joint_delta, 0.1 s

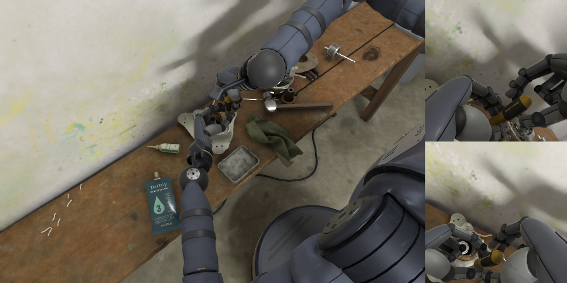R joints 92 5 -99 102 55 -93 111, 489 62 192, 0 0 -100, 98 -21 0, 32, tips 15 23 124, 24 71 125, 6 70 125, -10 41 65, -21 39 59. L joints 11 41 -35 103 126 -20 0, 493 68 149, -3 -100 -8, -100 3 0, 14, tips 15 -30 124, 24 -60 125, 7 -60 126, -10 -42 56, -22 -42 51. Torso joints 628. Base. Camera 137 405 783, 41 -33 -85, -66 -75 -3

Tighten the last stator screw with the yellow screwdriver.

R503590495564465679268501t500500500i500500500m500500500r500500501l500500500 L500500500500500500500486t501488497i499506498m500507497r500500501l501500501 B500500500
